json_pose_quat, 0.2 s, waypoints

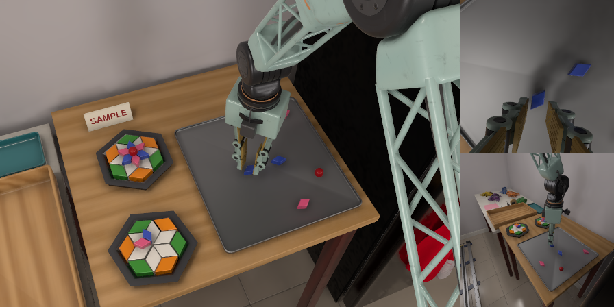R 783 -19 59, 0 1 -100, -70 -72 0, 29. Camera 184 319 1026, 53 -25 -81, -38 -92 4
{"arm": {"position": [0.783, -0.019, 0.059], "rotation": [0.003, -0.927, 0.375, 0.002], "gripper": 0.029}}

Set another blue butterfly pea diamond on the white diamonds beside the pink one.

{"arm": {"position": [0.782, -0.019, 0.059], "rotation": [0.001, -0.927, 0.376, 0.000]}}
